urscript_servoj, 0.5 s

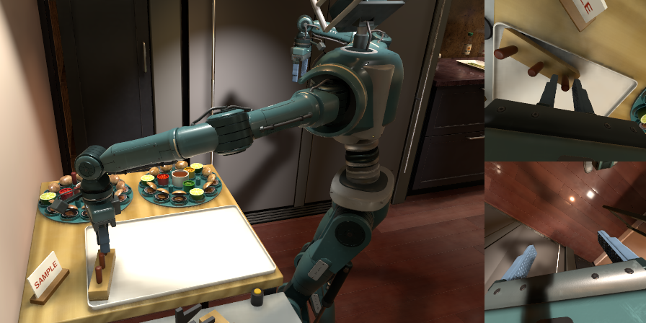R joints 41 97 -27 114 -79 101 -159, 324 -451 258, 0 0 -100, 0 100 0, 110. L joints 89 68 -112 52 -76 73 35, 444 622 64, -1 1 -100, 80 -60 -1, 27. Torso joints 453. Base. Camera -164 1240 671, 36 -83 -42, -91 -41 4
servoj([0.7219, 1.7006, -0.4640, 1.9907, -1.3718, 1.7679, -2.7752]) # right
rq_move(0) # right
servoj([1.5594, 1.1954, -1.9554, 0.9069, -1.3313, 1.2691, 0.6059]) # left
rq_move(193) # left
set_torso([0.453])
set_base([0.000, 0.000, 0.0000])

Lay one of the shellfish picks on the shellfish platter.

servoj([1.5623, 1.2026, -1.9562, 0.9218, -1.3396, 1.2595, 0.6151]) # left
rq_move(233) # left
set_base([0.000, 0.000, -0.0001])
